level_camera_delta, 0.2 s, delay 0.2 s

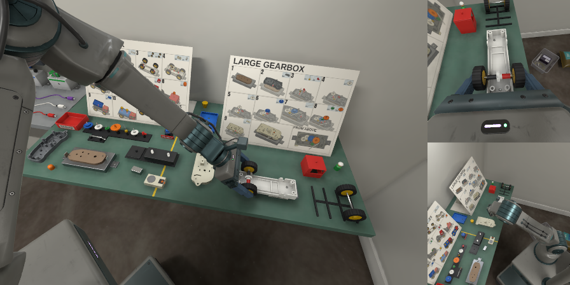R 130 501 301, 71 69 -12, -16 0 -99, 93. Camera 550, 3 75 66, 100 -5 0

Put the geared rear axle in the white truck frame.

R500513500500500500490
